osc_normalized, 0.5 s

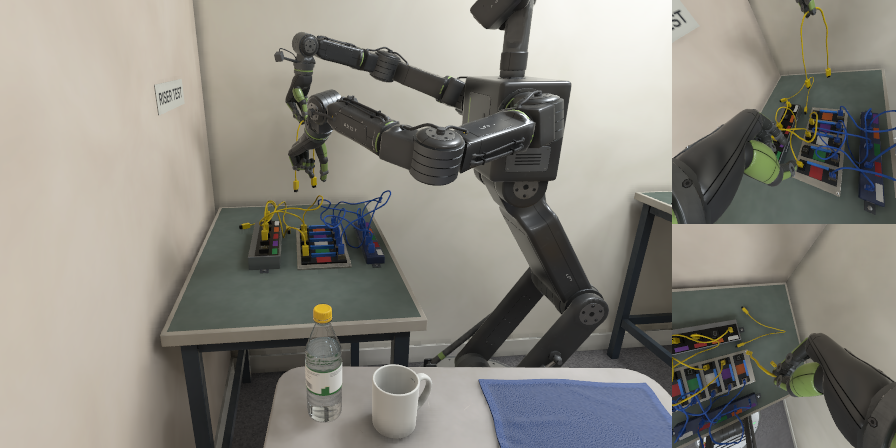R 570 -251 360, -33 33 -88, 62 -63 -47, 0, tips 15 40 125, 24 49 125, 6 52 125, -10 43 56, -22 42 51. L 531 63 261, -19 -18 -96, -69 73 0, 16, tips 15 -25 124, 15 -68 125, 6 -43 74, -10 -40 66, -22 -40 59. Base. Camera 521 1203 553, -3 -94 -35, -100 4 -1

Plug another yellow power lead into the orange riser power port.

[-0.023, 0.007, 0.044, 0.142, 0.094, -0.147, 1.00, 0.000, 0.000, 0.000, 0.000, 0.000, 0.000, 0.000, 0.000, 0.000, 0.000, 0.000, 0.000, 0.000, 0.000, 0.000, 0.000, 0.000, 0.000, 0.000, 0.000, 0.000, 0.67, 0.000, 0.000, 0.000, 0.000, 0.000, 0.000, 0.000, 0.000, 0.000, 0.000, 0.000, 0.000, 0.000, 0.000, 0.000, 0.000, 0.000, 0.000]
